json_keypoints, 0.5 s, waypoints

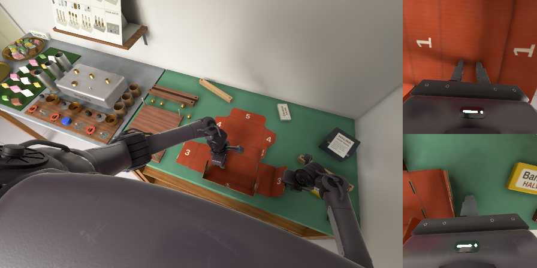R 457 -255 27, 11 1 -99, 1 -100 -1, 0. L 458 41 17, 0 -24 -97, -100 0 0, 30. Base. Camera 114 23 841, 48 18 -86, 36 -93 0
{"right": {"points": [444.4, -255.8, 146.6, 456.9, -244.9, 27.3, 457.1, -264.9, 27.2]}, "left": {"points": [457.8, 69.5, 133.1, 433.1, 40.7, 16.6, 482.7, 40.8, 16.6]}, "base": [0.0, 0.0, 0.000]}

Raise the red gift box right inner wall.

{"right": {"points": [445.7, -207.2, 144.2, 457.5, -194.5, 25.0, 457.6, -214.5, 24.6]}, "left": {"points": [455.2, 68.8, 122.2, 430.1, 40.9, 5.5, 480.1, 41.0, 5.5]}, "base": [0.1, 0.2, 0.000]}
